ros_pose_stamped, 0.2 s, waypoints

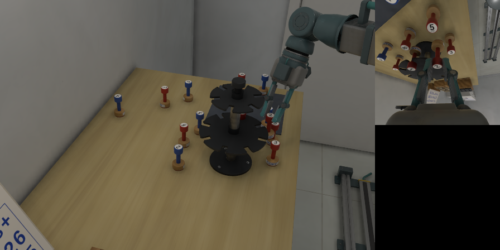R 532 -231 121, 21 37 -91, -89 45 -3, 21. Base. Camera 526 607 664, 21 -79 -58, -96 -27 1
pose: {position: {x: 0.5318, y: -0.2310, z: 0.1209}, orientation: {x: -0.514, y: 0.830, z: 0.102, w: 0.191}}
gripper: {position: 0.0213}
base: {forward: 0.0000, left: 0.0000, turn_left: 0.000}

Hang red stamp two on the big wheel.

pose: {position: {x: 0.5512, y: -0.2166, z: 0.1179}, orientation: {x: -0.514, y: 0.830, z: 0.102, w: 0.191}}
gripper: {position: 0.0116}
